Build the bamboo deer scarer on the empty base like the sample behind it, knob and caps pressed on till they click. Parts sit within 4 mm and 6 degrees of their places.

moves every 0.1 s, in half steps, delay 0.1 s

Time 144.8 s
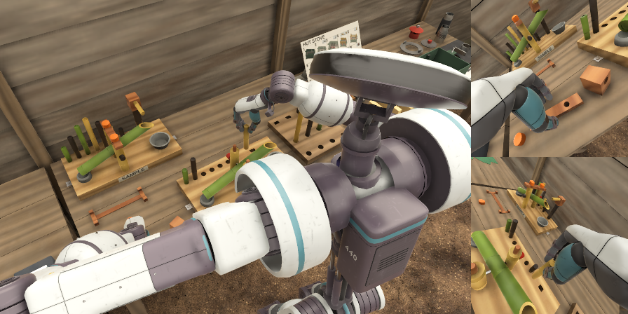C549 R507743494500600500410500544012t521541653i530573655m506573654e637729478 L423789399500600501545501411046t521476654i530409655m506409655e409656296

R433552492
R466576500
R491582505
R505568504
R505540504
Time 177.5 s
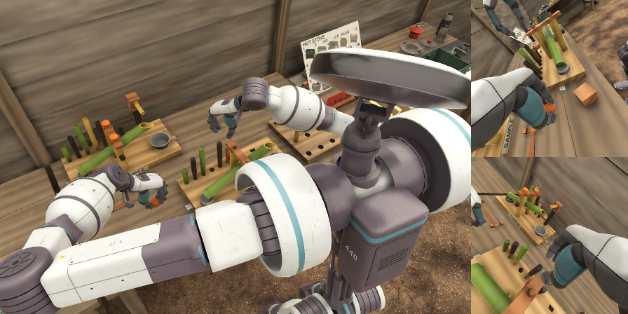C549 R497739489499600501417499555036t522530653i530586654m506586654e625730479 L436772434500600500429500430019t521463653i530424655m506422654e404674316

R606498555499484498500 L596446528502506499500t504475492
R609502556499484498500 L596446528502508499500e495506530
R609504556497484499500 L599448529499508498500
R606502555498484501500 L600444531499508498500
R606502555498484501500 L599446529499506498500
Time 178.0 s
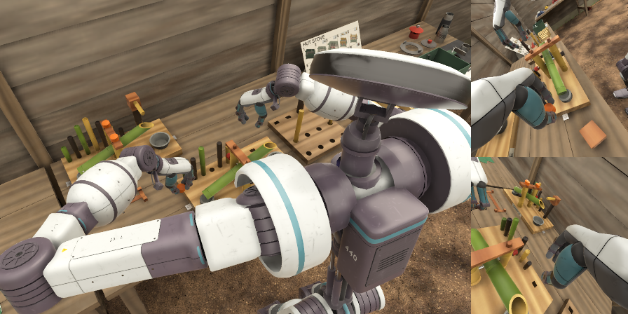C549 R521739501500600501410499544036t522530653i530586654m506586654e650723479 L458760440500600500425500434019t521463653i530424655m506422654e403675322

R608502554499484498500 L597446530500506500500
R608500554499484498500 L596448528500508500500
R606502555500484500500 L596446528499508498500
R606504555498484501500 L597448530499508498500e500522577
R607502557497484499500 L598448532500508500500e503522587
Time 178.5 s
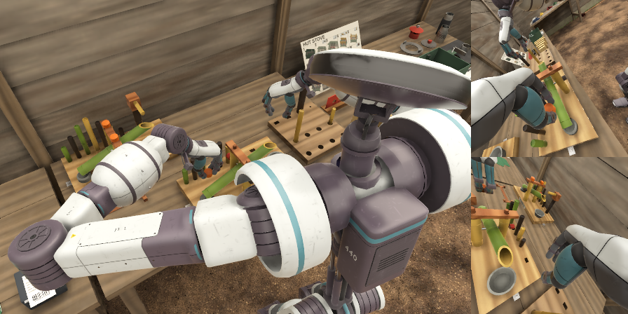C549 R548739514499600501405499530036t522530653i530586654m506586654e676712473 L483746447500600499421500439019t521463653i530424655m506422654e403682336

R602500552499486498500 L600452531500508500500e506524594
R590502547499488498500 L602456530499506498500
R569506536500490500500 L596466528501506497500
R543516522 L586480527502506499500
R521530509 L566502522
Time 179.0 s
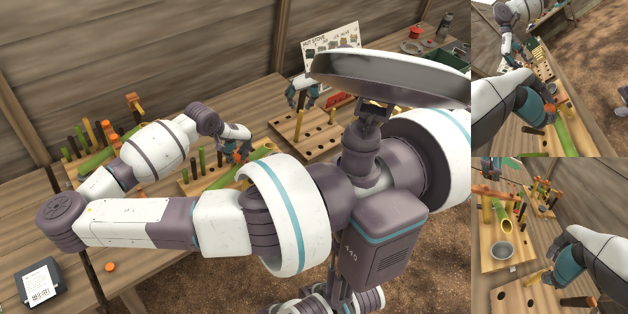C549 R570740526499600501402499520036t521530653i530586654m506586654e692702466 L508736454501600499417500444019t521463653i530424655m506422654e405689359

R506538503 L541516514
R500544500 L519520506
R499546498
R499532498
R499518498
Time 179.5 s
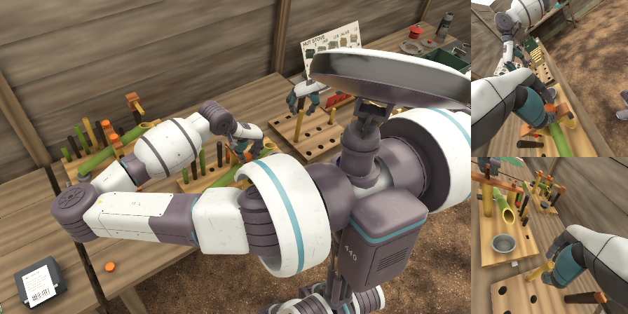C549 R571750527500600500402500520036t521530653i530586654m506586654e693705464 L515738457501600500417500445019t521463653i530424655m506422654e409694369

hold
hold
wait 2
L502504499
L504510498499500498500
L502516499
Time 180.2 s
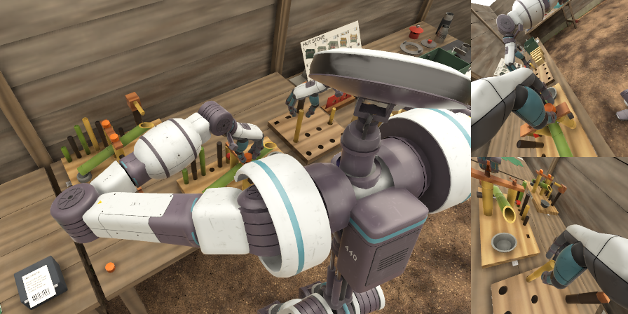C549 R571752526500600500402500520036t522530653i530586654m506586654e693705463 L516739456501600500417501445019t521463653i530424655m506422654e409694369

L499516498
hold
L500504500
hold
hold
hold
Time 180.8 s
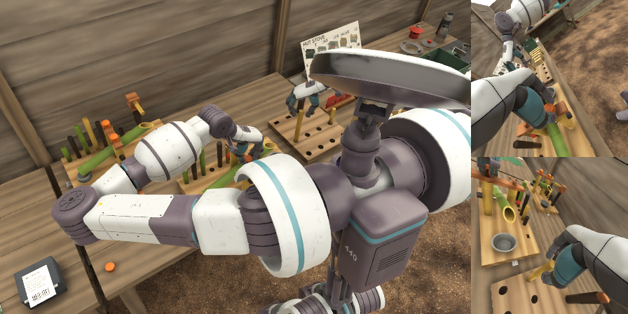C549 R571752526500600500402500520036t522530653i530586654m506586654e693705463 L516741456502600499417501445019t521463653i530424655m506422654e409695368

hold
hold
L500506500
L500514500
hold
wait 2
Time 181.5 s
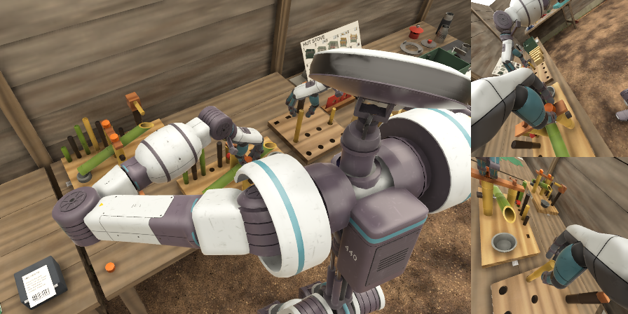C549 R571752526500600500402500520036t522530653i530586654m506586654e693705463 L516743456502600499417501445019t521463653i530424655m506422654e409696368

L500502500
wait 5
Lt502487497i500509497m500503499
Lt500499500i500501500m500501500
Lt500501500i500499500m500499500
hold
Lt500500499i500499500m500499500
Lt500501500i500499500m500498500
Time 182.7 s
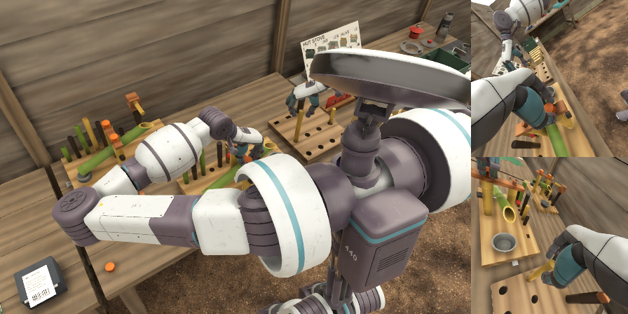C549 R571752526500600500402500520036t522530653i530586654m506586654e693705463 L516743456502600499417501445023t521465653i530422655m505421654e409696368

Lt500504500i500495500m500494500
Lt501509500i499488499m500490500
Lt501511500i499487499m500489500
Lt501511500i500487500m500489501
Lt500510500i500490500m500490500
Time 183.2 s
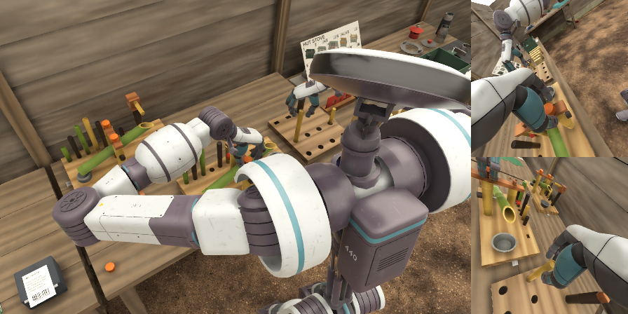C549 R571752526500600500402500520036t522530653i530586654m506586654e693705463 L516743456502600499417501445044t521475653i530410654m505410654e409696368

Lt500506500
hold
hold
L500492500
L500478500
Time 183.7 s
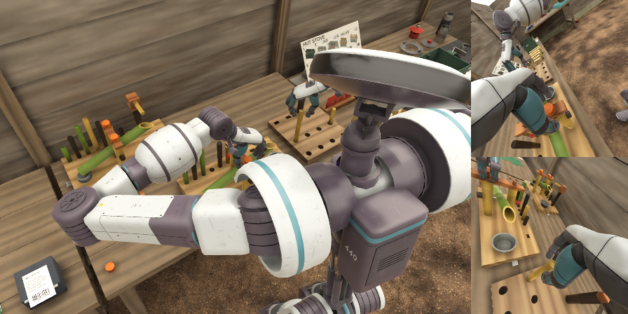C549 R571752526500600500402500520036t522530653i530586654m506586654e693705463 L516743456502600499417501445060t521482653i530402654m505401654e409696368

L495468498
L486468496
L473478492e487474480
R500500500 L459490486
L454500486
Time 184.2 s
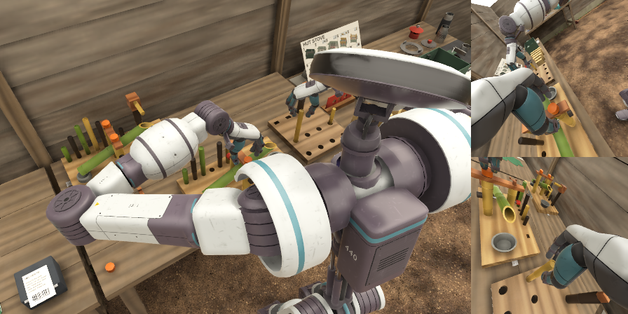C549 R571752526500600500402499520036t522530653i530586654m506586654e693705463 L512737455501600499417501445060t521482653i530402654m505401654e408692367

L465506489
L478512493
L491518496
L497520499
L499526498
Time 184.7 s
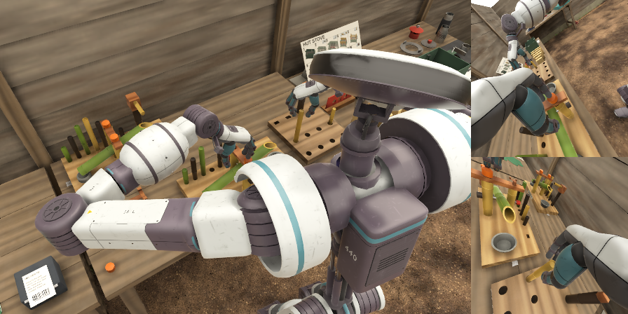C549 R571751526500600501402499520036t522530653i530586654m506586654e693705463 L506738453502600500417502445060t521482653i530402654m505401654e405690359

L496530497i500499501
L495534498
L495536498
hold
Li501499502
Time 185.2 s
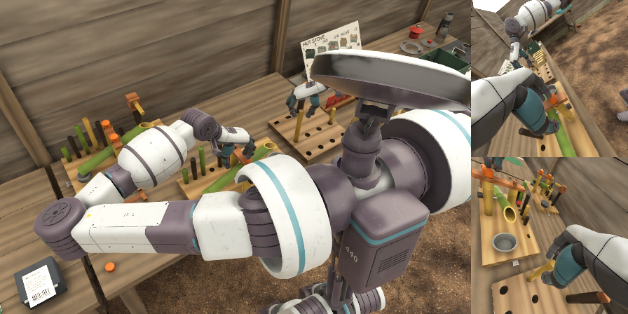C549 R572752526500600500402500520036t522530653i530586654m506586654e693705463 L506739453506600502417506445060t521483653i530402653m505401654e405690356

Li501499502
hold
Lt500498500i500501501m500501500
L497524499t500495500i500504501m500504500
L500512500
L501504502t500496500m500504500
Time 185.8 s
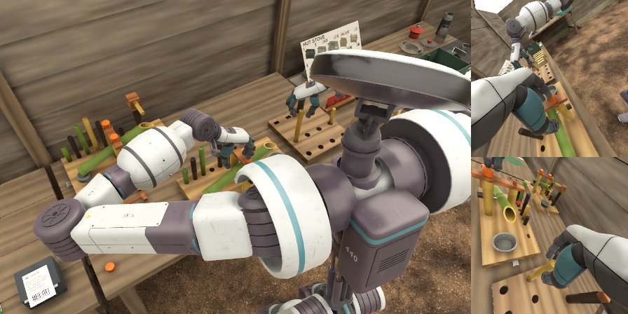C549 R572752526500600500402500520036t522530653i530586654m506586654e693706463 L506739453507600502417507444058t522481653i530402654m505402654e405690356

L503496501t500496500i500505500m500504500
L508492503i500505500m500504500
L519490506t500499500i500502500m501500500
L538492512t500491499i500506499m500502500
L550500517t501482497i500512498m500506499
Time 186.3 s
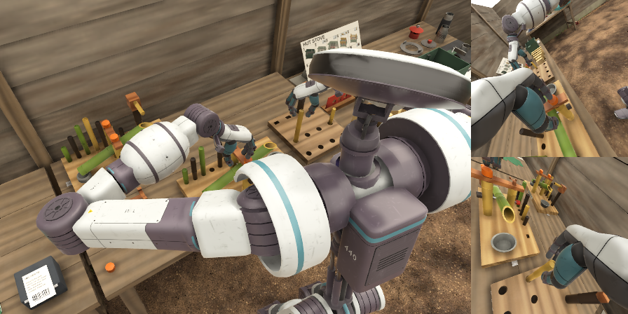C549 R571751526500600501402499520036t522530653i530586654m506586654e693705463 L507737454502600500417502444047t522476653i530408655m506408654e406690360

L544514515t499500500i500501500m500502500e514516547
L528524510t499506501m500500501e510512528
L511532503t499510502
L504530498
L500524496
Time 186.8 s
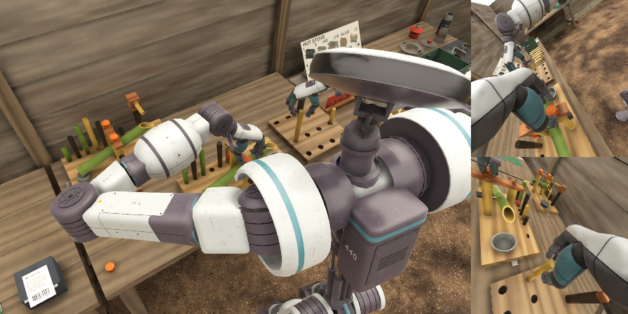C549 R571751527500600501402499520036t522530653i530586654m506586654e693705464 L516740457501600499417501445042t521473653i530411654m506410655e409694369

hold
hold
hold
Lt500494500i500503500m500504500
Lt500493500i500504500m500506500
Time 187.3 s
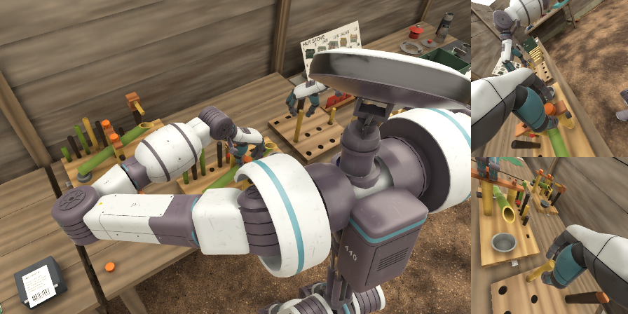C549 R571751527500600501402499520036t522530653i530586654m506586654e693705463 L516743456502600499417501445043t521474653i530410654m506410655e409695368

Lt500493500i500504500
Lt500495500i500504500m500506500
Lt500495500i500504500m500506500
Lt500496500i500504500m500506500
Lt500495500i500504500m500506500
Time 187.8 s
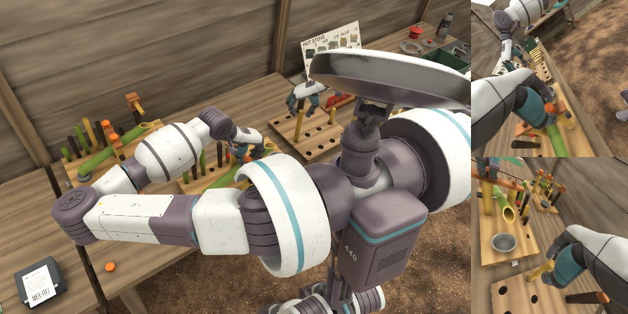C549 R571751526500600501402499520036t522530653i530586654m506586654e693705463 L516743456502600499417501445027t521465654i530416654m506418655e409695368

Lt500500499i500504500m500501499
Li500504500m500500499
Li500505500
Li500505500
Lt500496499i500502499m500502499
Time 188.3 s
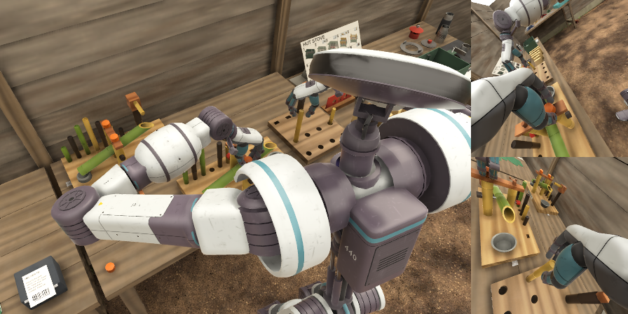C549 R571752526500600500402500520036t522530653i530586654m506586654e693705463 L516743456502600499417501445024t521465653i530422655m506420655e409696368

Lt501486497i500507498m500505499
Lt502477494i499512496m501507498
L500498500i499512496
L500496500t502478494i499514495m501508497
Li500515495m500509497
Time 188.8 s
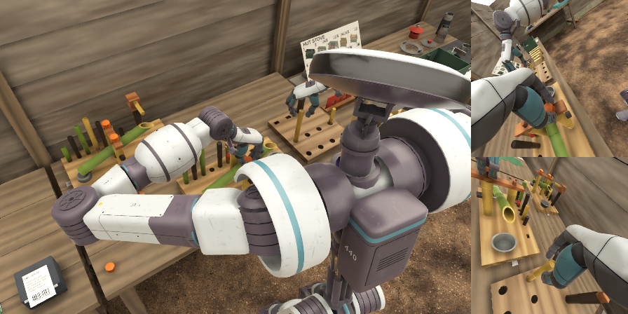C549 R571752526500600500402500520036t522530653i530586654m506586654e693705463 L516743456502600499417501444020t521463653i530423654m506421654e409696368

Lt502478493
L500498500t502477493
Li499515495
Lt502476492
Li499516494m501509496
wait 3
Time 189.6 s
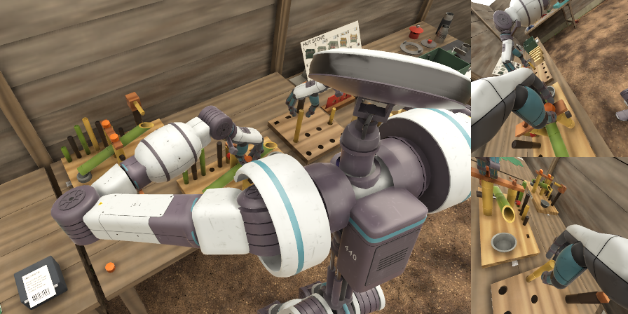C549 R571752526500600500402500520036t522530653i530586654m506586654e693705463 L516743456502600499417501444019t521462653i530424654m506422654e409695368

hold
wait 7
L500502500
L500504500
L500504500
hold
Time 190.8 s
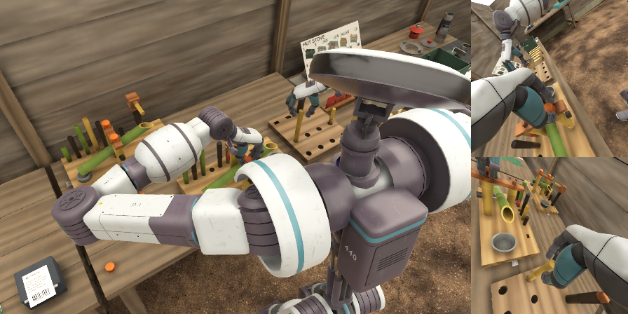C549 R571752526500600500402500520036t522530653i530586654m506586654e693705463 L516743456502600499417501445019t521462653i530424654m506422654e409696368

hold
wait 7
Rt500502500i500499500m500498500 Lt502483495i499511497m500507498
Rt500505500i500496500m500495500 Lt501495499i500503499m500502499
Lt500501500i500499500m500499500
Rt500504500i500496500m500495500
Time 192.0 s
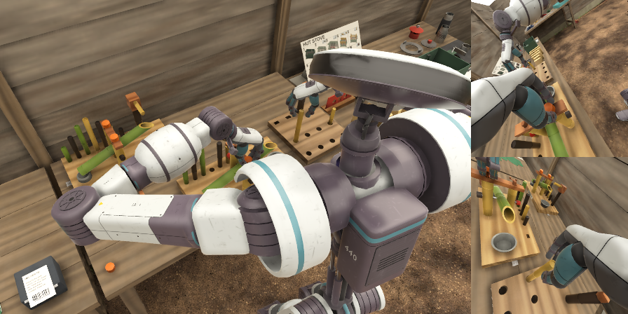C549 R571752526500600500402500520032t522532653i530584654m506584654e693705463 L516743456501600499417501445020t521463653i530424654m505421654e409696368

Rt500503500i500496500m500495500 Li500499500m500499500
Rt500503500i500496500m500495500 Lt500501500m500499500
Rt500503500i500496500m500495500 Lt500503500i500497500m500497500
Rt500503500i500495500m500495500 Lt500507500i500491500m500492500
Rt500504500i500495500m500495500 Lt500510500i499487500m501490500
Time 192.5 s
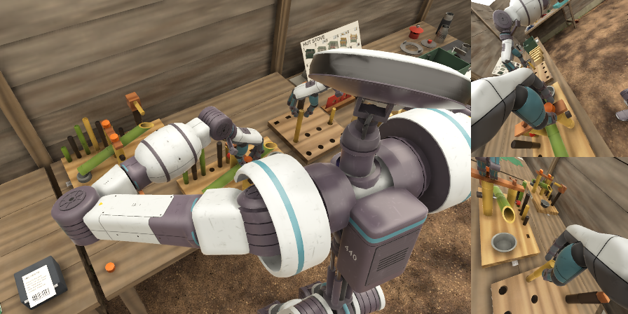C549 R571752526500600500402500520020t522537653i530578654m506576654e693705463 L516743456502600499417501445025t521465653i531421655m505419654e409696368

Ri500495500m500495500
Rt499500500i500499500m500499500 Lm500496500
Rt500506498i500497499m500499499 Li500499500
Rt501512496i500494497m500498498
Rt501516496i500491497m500496498
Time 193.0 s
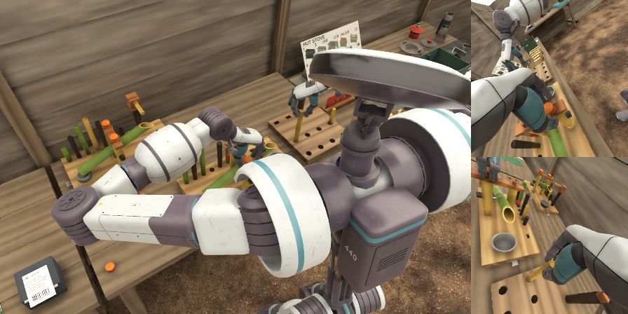C549 R571752526500600500402500520015t522538653i530574655m506572655e693705463 L516743456502600499417501445046t521475653i530409655m506409654e409696368

R500496500t501514496m500495498 L500496500
R500478500 L500482500
R500462500i499491497m501494497 L500466500
R500456500 L499462498
R497460499 L492466493498498501500
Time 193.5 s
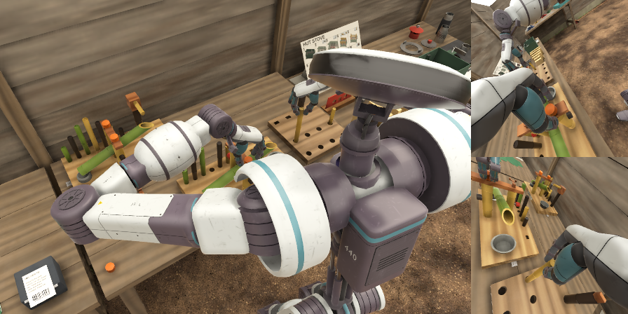C549 R571747526500600501402499520011t522541653i530573654m506572654e693704464 L516739456502600500417501444046t521475653i530409655m505409654e408694369

R486464499 L472470481498494501500
R468468494500502500500 L447474464500486500500
R438480485499508498500 L423496448500480500500
R411486477499512498500e441524533 L409516439500478500500
R393492473500512500500e426532539 L406536437500476500500
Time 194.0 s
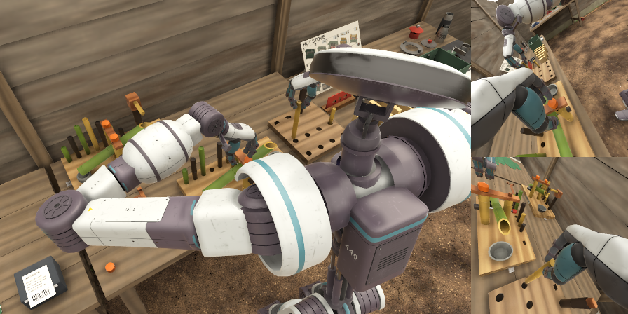C549 R563739525500600500403500523012t522541653i530573654m506572654e685706470 L504734449501600499423500436046t521475653i530409655m505409654e403686349

R389490475500514500500 L407544440500476500500
R390496476500514500500 L412552440500476500500
R389492477501514502500 L411546443500476500500
R389496477503514501500 L410546441500476500500
R389500475502514499500 L409546439500476500500
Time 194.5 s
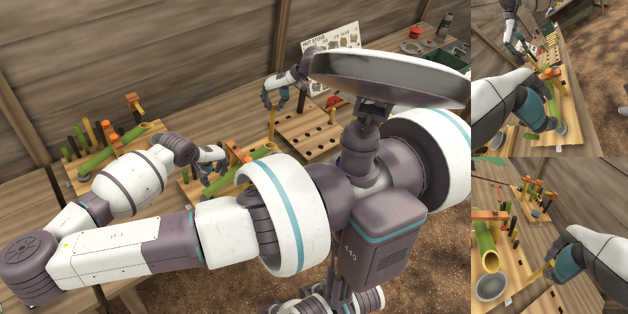C549 R538737520500600500406500533012t522541653i530573654m506572654e668713478 L484744435501600500436501423046t521475653i530409655m505409654e403675323

R388502473502514499500 L409546439500476500500
R388502473501514502500 L410546441500476500500
R390504467501514502500 L410546441498476501500
R395502463503516501500 L410546441499476503500
R397502455502516499500 L410546441501476502500
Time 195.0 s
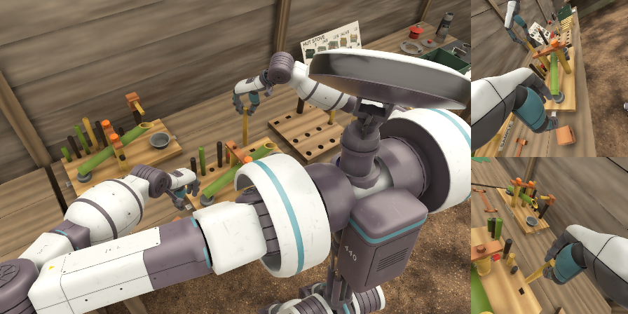C549 R510738513500600500411500545012t522541653i530573654m506572654e641720483 L461756421502600500454501411046t521475653i530409655m505409654e407659302

R401502448502516499500e399516501 L409546439500476500500e521456455
R401504441501516502500e401514496 L409546439500476500500
R406504437501516502500 L410544441501476502500
R420506429500514500500 L412548440498478501500
R439506426502514499500 L410546441500478500500
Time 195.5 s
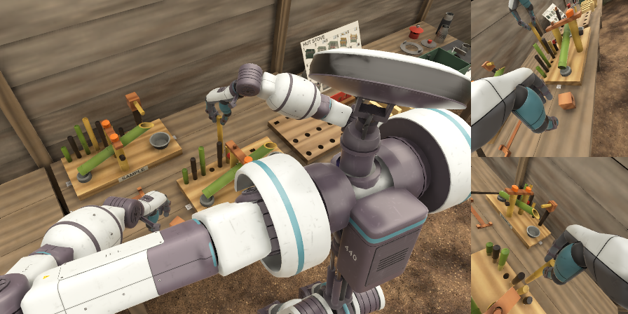C549 R485738499500600500418500557012t522541653i530573654m506572654e615725483 L438767406501600501474501404046t521475653i530409655m505409654e412647291

R470506425503514501500 L408546442501476502500
R497508434501512502500 L409544439499474503500
R512514455 L412544440499476503500
R513518477500504500500e504510491 L414542444498478501500e506502490
R508516494e505504497 L426536453500484500500e509518479
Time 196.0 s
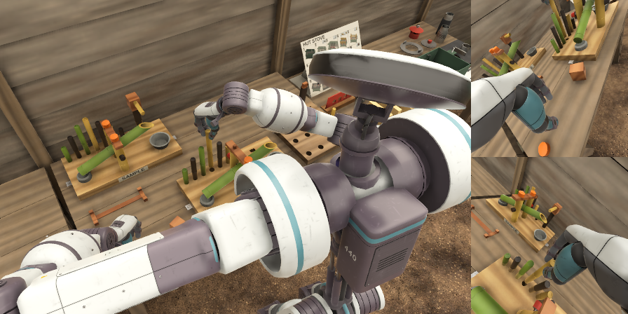C549 R478740483499600501424499565012t522541653i530573654m506572654e605730478 L415779392501600501494501400046t521475653i530409655m505409654e413642289

R502506499 L438526465500490500500
L448524466501492502500
L454522468501492502500
L464520474
L475514482
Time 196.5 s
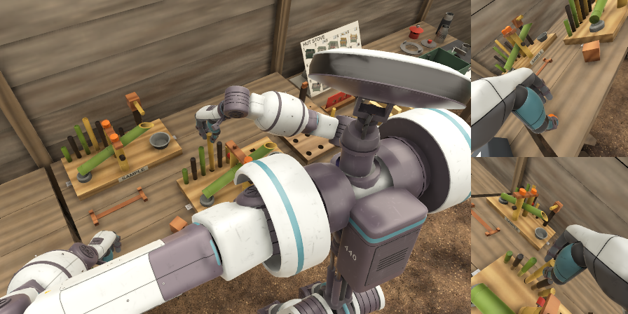C549 R479742482500600501425499566012t522541653i530573654m506572654e606731478 L400786382501600501505501400046t521475653i530409655m505409654e416648283

hold
hold
L500500500
hold
hold
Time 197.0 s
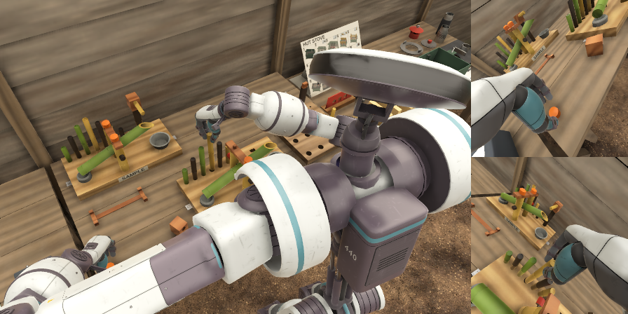C549 R479742482500600501425500566012t522541653i530573654m506572654e606731478 L397788380501600501506501400046t521475653i530409655m505409654e417651281

hold
R497506499
R495510498
R496516500
R498514501
R500510500
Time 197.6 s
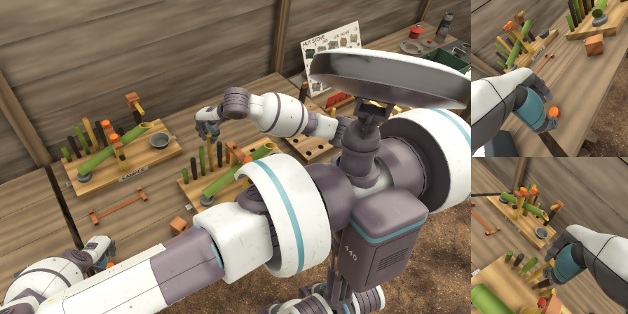C549 R478744482500600501425500566012t522541653i530573654m506572654e606732477 L397788380501600501506501400046t521475653i530409655m505409654e417651281

hold
hold
R500512500
R500524500
R502528499
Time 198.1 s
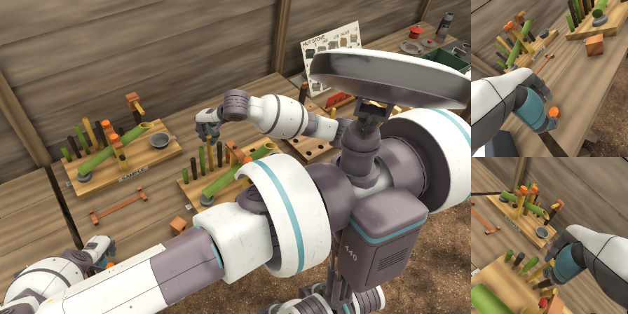C549 R478746482500600501425500566012t522541653i530573654m506572654e606732477 L397788380501600501506501400046t521475653i530409655m505409654e417651281

R500522500t502513496m500494498
R500512500
R500506500
hold
hold
L500516500
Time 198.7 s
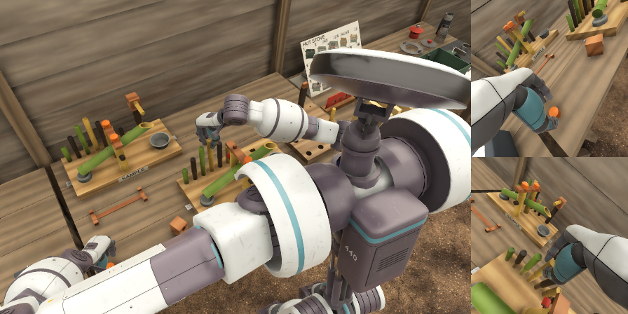C549 R478750482500600501425499566011t522541653i530573654m505572654e607734475 L397788380501600501506501400046t521475653i530409655m505409654e417651281

L500532500
L498540501
L498534501
L498520501
hold
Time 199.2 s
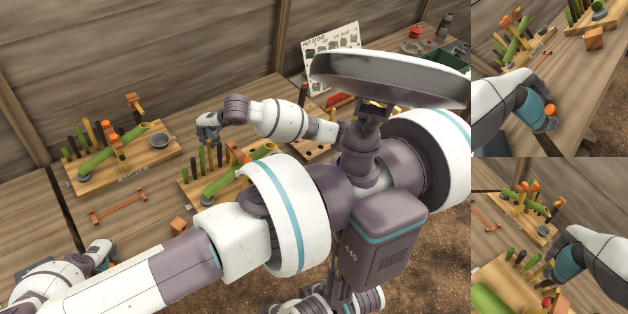C549 R478750482500600501425499566011t522541653i530573654m505572654e607734475 L397795380501600501506501400046t521475653i530409655m505409654e416656283

hold
hold
hold
Rt501510497i500493498m501496498 Lt500498500i500502500m500502500
Rt500503499i500498499m500499499 Lt500495500i500505500m500505500
Rt500499500i500501500m500501500
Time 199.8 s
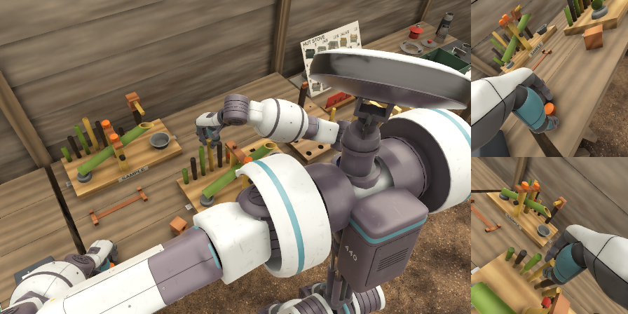C549 R478750482500600501425499566011t522541653i530573654m506572654e607734475 L397796380501600501506501400045t521475653i530409655m505409654e416656283

Lt500496500i500505500m500505500
Ri500501500m500501500 Lt500496500i500505500m500505500
Rt500499500i500501500m500501500 Li500505500m500505500
Rt500497500i500503500m500503500 Lt500496500i500505500m500505500
Rt500492500i500508500m500510500 Lt500496500i500505500m500505500
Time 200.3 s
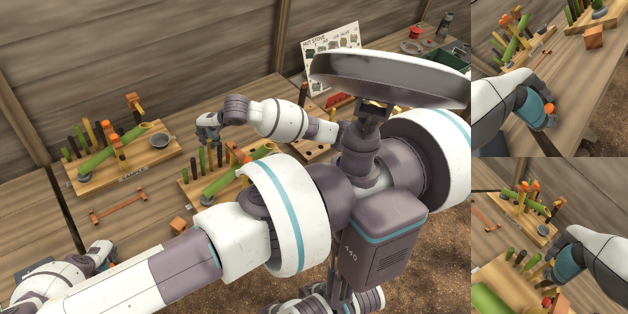C549 R478750482500600501425500566015t522539653i530575654m505574654e607734475 L397796380501600501506501400031t521469653i530417655m506417654e416656283

Rt500489500i500511500m500514500 Lt500496500i500505500m500505500
Rt500488500i500512500m500514500 Lt500496500i500505500m500505500
Ri500509500 Lt500499500i500501500m500501500
Rt499497500 Lt501490498i500506498m500502499
Lt502480494i500511496m501505497
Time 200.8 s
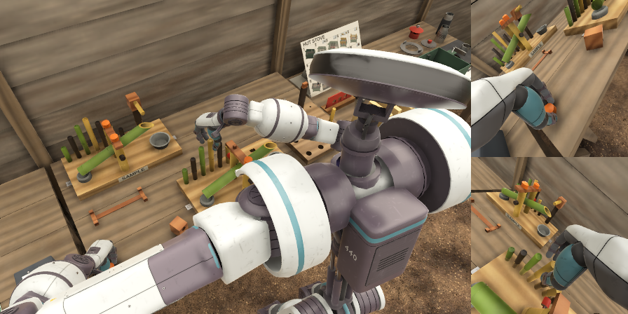C549 R478750482500600501425500566043t522526653i530589654m505590654e607734475 L397795380501600501506501400023t521466654i530422655m505423655e416656283

Lt502473491i500516494m501508496
R500498500 Lt502475492
R500480500 L500488500i499516494m500510496
R500462500 L503476501
R500454500 L508466507500502500500t502475492
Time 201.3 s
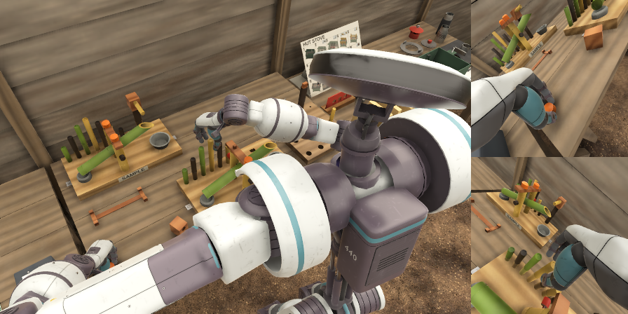C549 R478749482500600501425500566046t521525653i530591654m505591654e607734476 L397795380501600501506501400019t522463653i531424654m506422654e416656283

R503462501 L520466517500504500500
R512472510 L535466531500510500500
R520480521e517484516 L548468545500514500500
R537488535 L558466555500518500500
R557496553 L568462564499520498500
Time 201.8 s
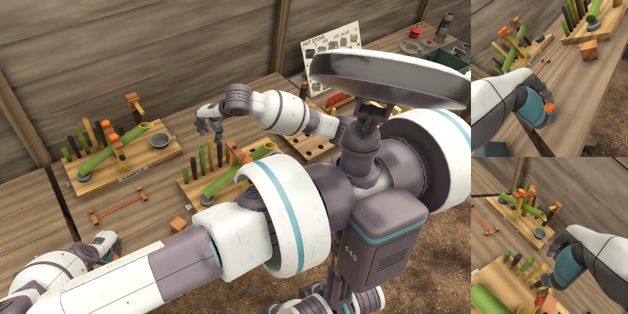C549 R480741484500600501425499566046t521525653i530591654m505591654e607731478 L403786385500600501500501400019t521463653i530424654m505423654e415649284

R575502569 L575458569499520498500
R586502577 L578456572500522500500
R588498580 L579454573500522500500
R587498579e594476507 L579452573500522500500
R587502579 L579454573500522500500
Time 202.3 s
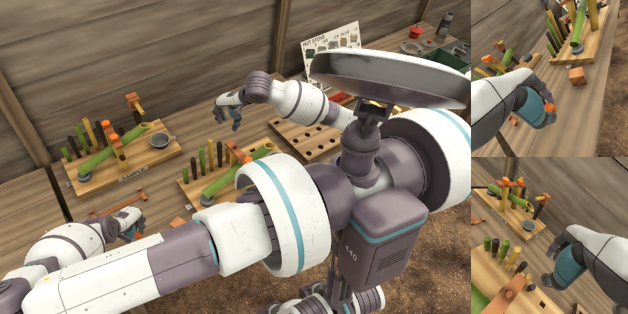C549 R498740500500600501425499566046t521525653i530591654m505591654e626728481 L422776402500600501481501402019t521463653i530424654m505423654e412649291

R588502580 L579454573502524499500
R588504580 L582456574501524497500
R588500580 L579456573499524498500
R588500580 L579456573499522498500
R588502580 L579456573500522500500
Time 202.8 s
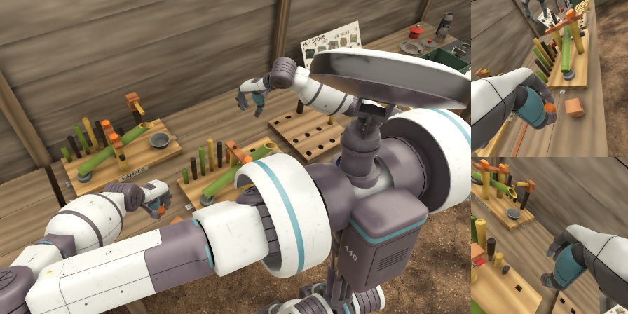C549 R520740520500600501425499566046t521525653i530591654m505591654e648722480 L442764420501600501462501408019t521463653i530424654m505423654e408657299

R588502580 L579456573502522499500
R588500580500500500500 L579456573502524499500
R588502580e558466494 L578456572499524498500
R586500581 L579456573500522500500
R588500580500500500500 L578454574500522500500
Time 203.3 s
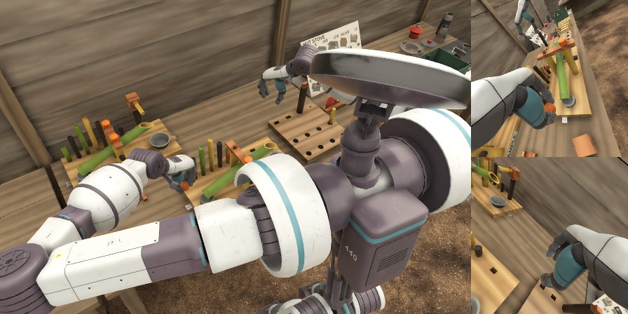C549 R542741540500600500425500566046t521525653i530591654m505591654e664715478 L462753438501600500444501417019t521463653i530424654m505423654e403670317

R588502580 L579454573502522499500e493542603
R588504580 L578454572499522498500
R587504579 L578454572500522500500
R587502579 L579458573500522500500
R583498576500500500500 L580462575502524499500
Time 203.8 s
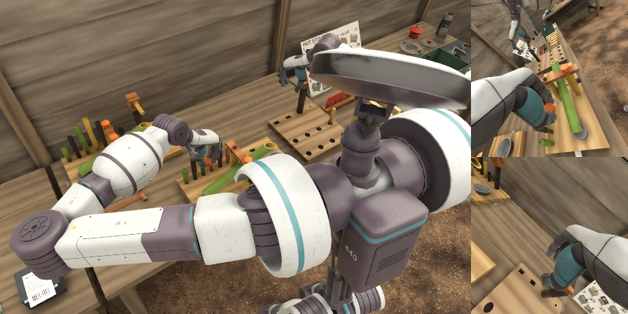C549 R567742562500600500425500566046t521525653i530591654m505591654e675707476 L484741458501600500428501431019t521463653i530424654m505423654e403684350

R571500566 L581470573502522499500e520524623
R552510547 L575484565500520500500e523520612
R530522527 L561498551500516500500e525518591
R513528511 L540512533502510499500
R503538501 L520518517502504499500
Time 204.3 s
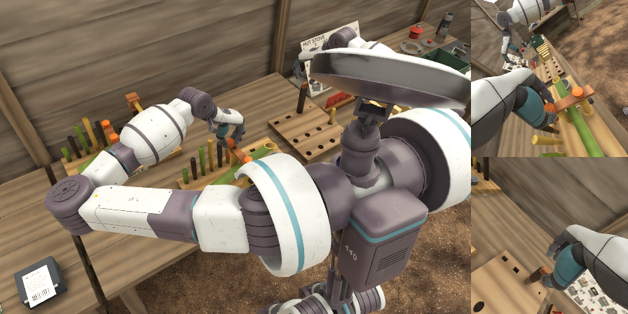C549 R580744575500600500425500566046t521525653i530591654m505591654e677706476 L501736473501600500417501444019t521463653i530424654m505423654e408688373

R498554496 L506514503
R499558498
R500554500
R503542501
R501520502
